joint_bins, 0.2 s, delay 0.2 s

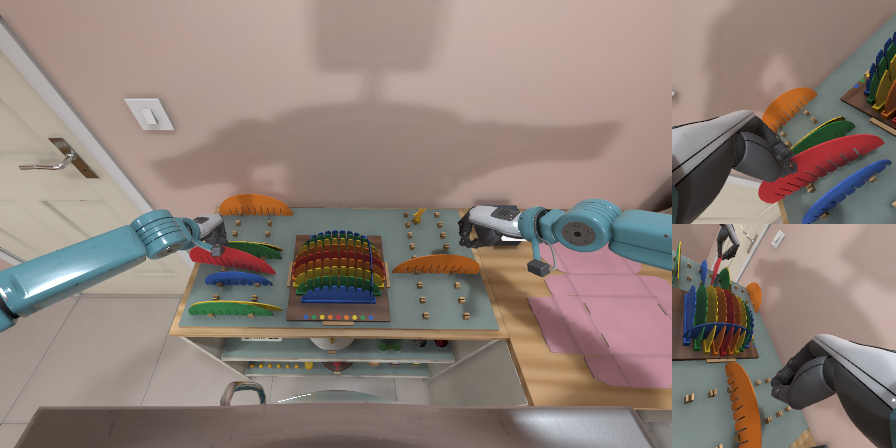R joints 73 71 -103 104 80 -17 -6, 448 -297 216, 11 9 -99, 76 63 14, 0, tips 14 39 123, 21 48 125, 4 49 125. L joints 39 54 -65 99 28 -51 56, 479 291 147, -1 0 -100, -100 1 1, 0, tips 15 -39 125, 21 -50 125, 4 -54 125. Torso joints 477. Base. Head 0 52. Camera 100 0 726, 62 0 -79, 0 -100 0

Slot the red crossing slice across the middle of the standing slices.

128 128 128 128 128 128 128 0 128 128 128 128 128 128 128 128 128 128 128 128 128 128 129 127 0 128 128 128 128 128 128 128 128 128 128 128 128 128 128 128
